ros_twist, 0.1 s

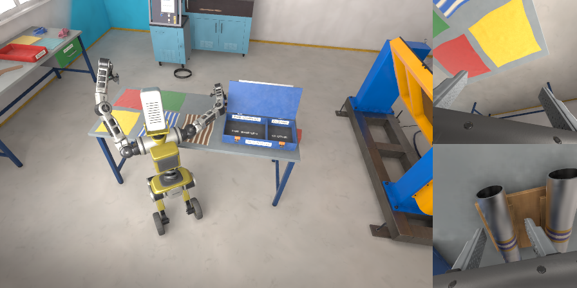R 381 -666 34, -15 -23 -96, 90 -44 -3, 60. L 476 201 423, 33 9 -94, -26 97 0, 110. Base. Camera -1138 159 1386, 61 -31 -73, -43 -90 2

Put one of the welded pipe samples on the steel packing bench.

right_twist: {linear: {x: 0.000, y: 0.000, z: 0.000}, angular: {x: 0.00, y: 0.00, z: 0.00}}
right_gripper: {position: 0.051}
left_twist: {linear: {x: 0.000, y: 0.000, z: 0.000}, angular: {x: 0.00, y: 0.00, z: 0.00}}
left_gripper: {position: 0.110}
cmd_vel: {linear: {x: 0.000, y: 0.000}, angular: {z: 0.00}}
